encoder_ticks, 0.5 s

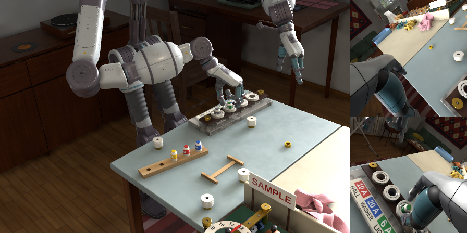R joints 41 39 -59 121 19 -73 47, 541 -40 857, 0 0 -100, 94 35 0, 22, tips 21 28 153, 22 88 155, 9 54 91. L joints 57 57 -63 113 43 -57 38, 642 212 922, 0 0 -100, -94 34 0, 84, tips 22 13 152, 22 -129 153, 9 -54 93. Torso joints 550. Base. Camera 1504 -1176 1673, -65 57 -51, 68 73 -6
2513,2489,1377,3421,2265,1215,2577,22,21,28,153,22,88,155,9,54,91,2700,2695,1326,3335,2539,1396,2477,84,22,13,152,22,-129,153,9,-54,93,550,0,0,2048

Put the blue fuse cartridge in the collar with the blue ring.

2529,2523,1401,3445,2312,1208,2564,22,21,28,153,22,88,155,8,55,93,2700,2694,1326,3335,2539,1395,2477,85,22,14,152,22,-130,153,9,-54,93,550,0,0,2048
